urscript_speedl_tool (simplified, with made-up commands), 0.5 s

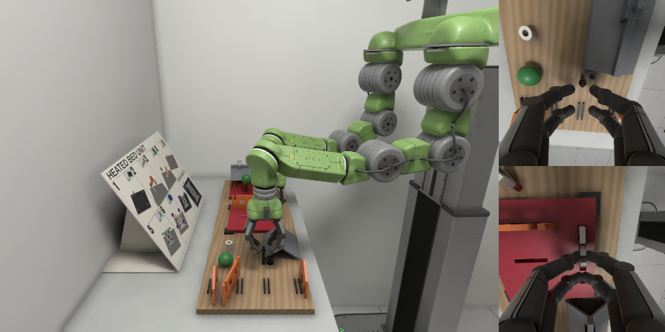R 83 517 1020, 3 100 0, 100 -3 -1, 1, tips 18 -6 146, 18 11 147, -18 5 145, -18 -5 145. L 37 485 732, 0 100 0, 100 0 7, 21, tips 18 18 147, 18 -18 147, -18 -18 147, -18 19 146. Base. Camera 582, 0 33 95, 100 1 0

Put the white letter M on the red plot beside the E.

right: speedl(in_tool([0.001, 0.001, 0.024, 0.00, 0.00, 0.00]), a=5)
right: rq_move(255)
right: set_thumb([0.000, 0.000, 0.000])
right: set_index([0.000, 0.000, 0.000])
right: set_middle([0.000, 0.000, 0.000])
right: set_ring([0.000, 0.000, 0.000])
left: speedl(in_tool([0.000, 0.000, 0.000, 0.00, 0.00, 0.00]), a=5)
left: rq_move(214)
left: set_thumb([0.000, 0.000, 0.000])
left: set_index([0.000, 0.000, 0.000])
left: set_middle([0.000, 0.000, 0.000])
left: set_ring([0.000, 0.000, 0.000])
set_base([0.000, 0.000, 0.000])
